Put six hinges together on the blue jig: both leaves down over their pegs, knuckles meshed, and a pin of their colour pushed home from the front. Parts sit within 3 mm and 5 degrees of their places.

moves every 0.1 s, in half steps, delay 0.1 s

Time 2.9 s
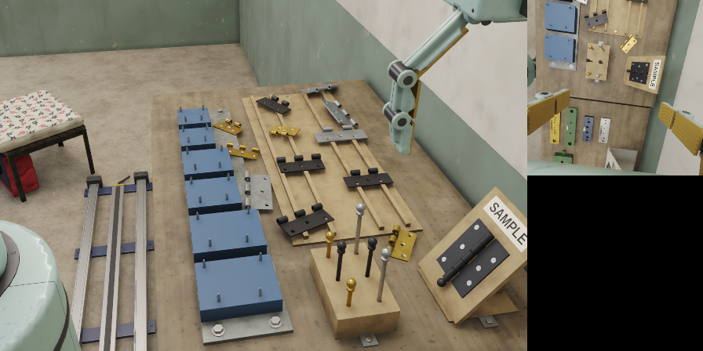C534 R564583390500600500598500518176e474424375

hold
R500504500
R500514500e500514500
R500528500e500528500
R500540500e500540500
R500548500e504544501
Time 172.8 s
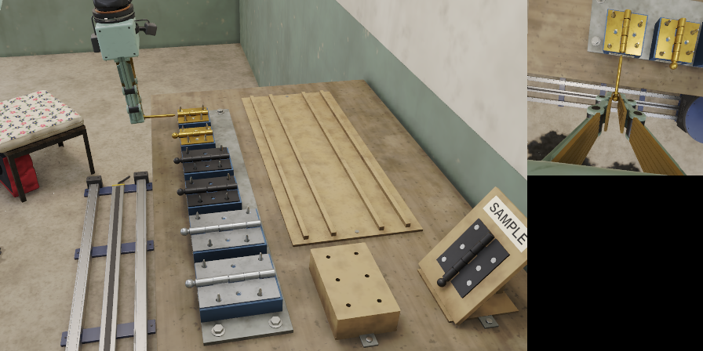C534 R421654547507600501518500402013e414505447

R503500499
R506500500
R509500499
R511500500
R510500502
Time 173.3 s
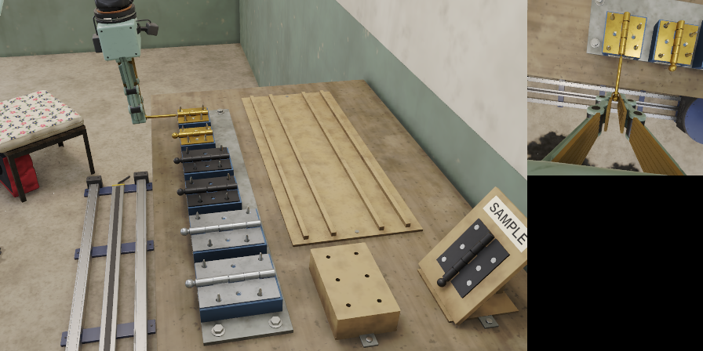C534 R423654546507600501518500402013e414505447

R510500502
R508500501
R508498501
R506500502
hold
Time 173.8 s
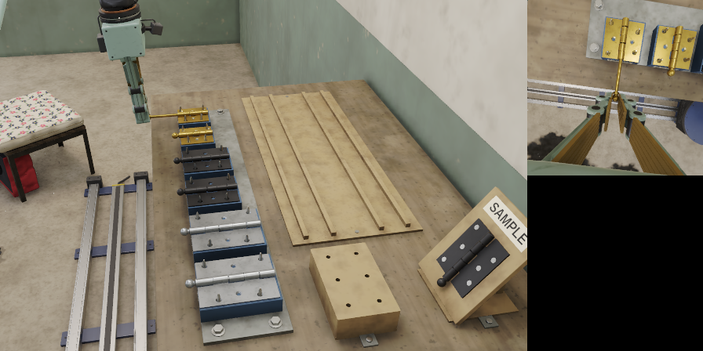C534 R425654547507600501518500402013e416505447

hold
hold
hold
R512500503
R526500506
R546500509
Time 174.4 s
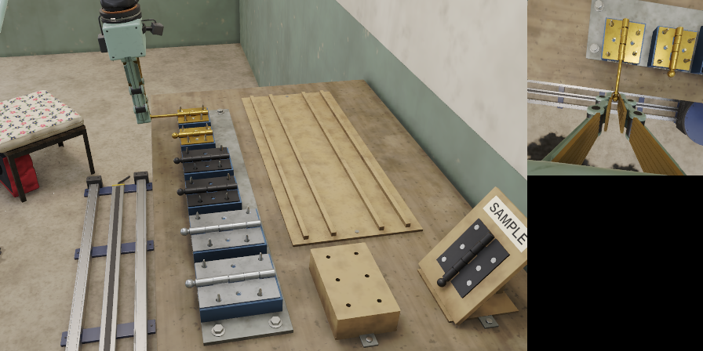C534 R427654547507600501519500402013e417506447

R559500513
R560500511
R546500509
R532498506
R522500504501500496500
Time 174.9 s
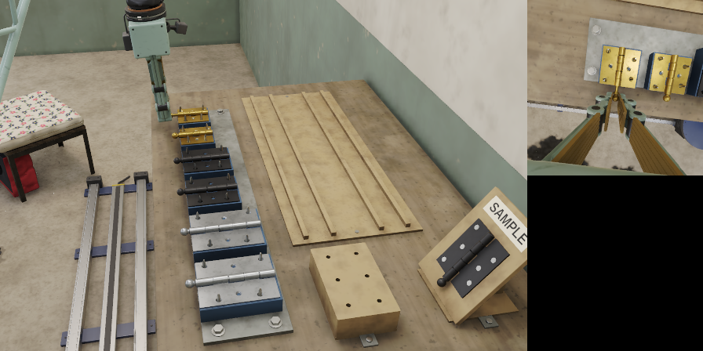C534 R440654550506600501518500402013e425508449

R510500502
R504500500
hold
hold
R500500500
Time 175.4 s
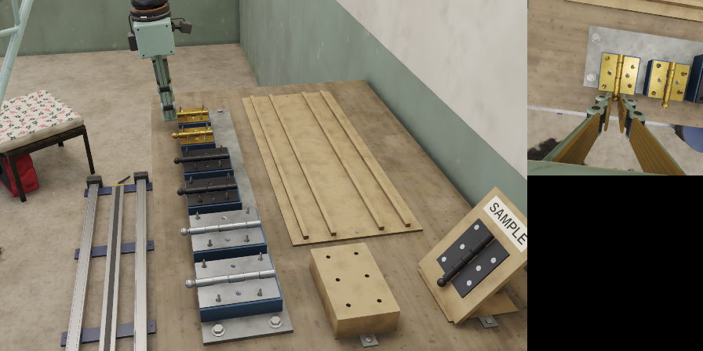C534 R442654550507600501519500402013e425508449

hold
hold
hold
R500500500
hold
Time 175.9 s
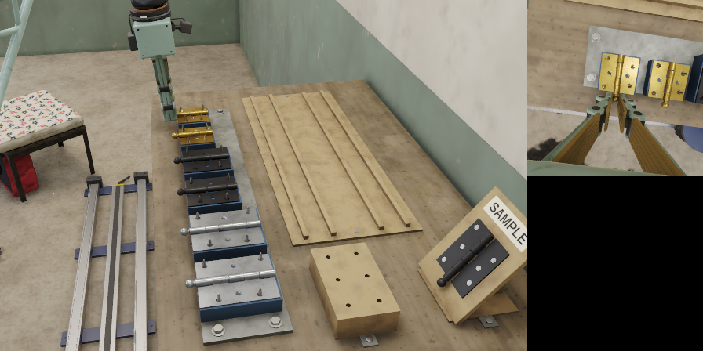C534 R442654550507600501519500402013e425508449

hold
hold
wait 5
R500500500500500500517
hold
hold
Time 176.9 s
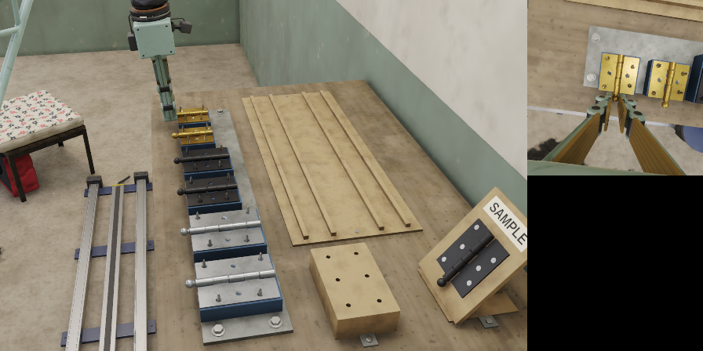C534 R442654550508600501518500402017e425508449

hold
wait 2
R498494499
R496480500
R496454500
R500422500499500502500
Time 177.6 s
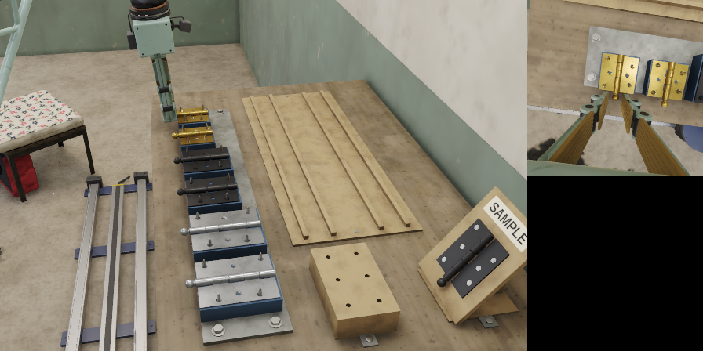C534 R441653550508600501518500402030e424507448

R502400501499500504500
R504394501498500506500
R504408501498500506500
R506434500
R504466501
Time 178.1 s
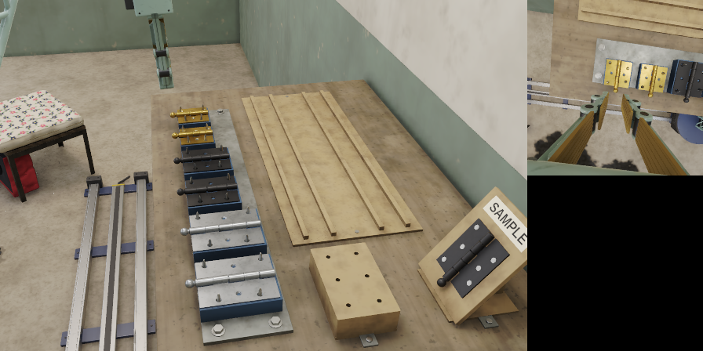C534 R442627550504600501518500402030e425498440

R502488501
hold
hold
hold
hold
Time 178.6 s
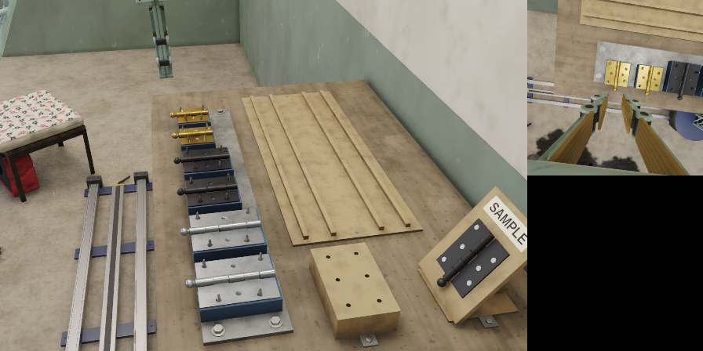C534 R442624550504600501518500402030e425498440

hold
hold
hold
hold
hold
